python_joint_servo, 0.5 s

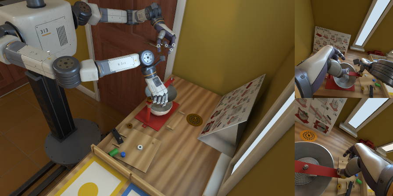R joints 84 -9 -86 53 46 -83 78, 671 113 1029, -1 0 -100, 97 -25 -1, 32, tips 18 13 125, 15 77 125, 6 44 74, -10 41 66, -21 40 59. L joints 51 68 -30 112 74 -58 73, 587 272 1207, 26 -72 -65, -94 -34 -1, 19, tips 15 -23 125, 15 -71 125, 7 -43 74, -10 -40 66, -21 -39 60. Torso joints 758. Base. Camera 959 -501 1686, -36 63 -69, 83 55 8
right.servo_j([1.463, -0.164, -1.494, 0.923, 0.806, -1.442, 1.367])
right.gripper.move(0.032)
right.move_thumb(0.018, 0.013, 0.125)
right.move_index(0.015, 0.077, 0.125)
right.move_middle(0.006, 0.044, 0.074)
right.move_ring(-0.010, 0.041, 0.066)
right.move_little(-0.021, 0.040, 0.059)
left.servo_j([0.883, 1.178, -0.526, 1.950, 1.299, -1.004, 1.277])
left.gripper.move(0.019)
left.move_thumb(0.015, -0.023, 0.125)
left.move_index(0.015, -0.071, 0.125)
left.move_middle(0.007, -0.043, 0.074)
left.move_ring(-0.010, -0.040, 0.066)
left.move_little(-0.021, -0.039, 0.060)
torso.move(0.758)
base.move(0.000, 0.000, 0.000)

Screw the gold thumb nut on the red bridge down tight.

right.servo_j([1.445, -0.007, -1.486, 1.192, 0.801, -1.433, 1.320])
right.gripper.move(0.026)
right.move_thumb(0.010, 0.019, 0.124)
right.move_index(0.016, 0.077, 0.125)
right.move_ring(-0.010, 0.041, 0.065)
right.move_little(-0.021, 0.040, 0.060)
left.servo_j([0.875, 1.187, -0.522, 1.948, 1.309, -0.995, 1.270])
left.move_index(0.015, -0.070, 0.125)
left.move_ring(-0.010, -0.040, 0.065)
left.move_little(-0.022, -0.039, 0.059)
base.move(0.000, 0.000, -0.001)
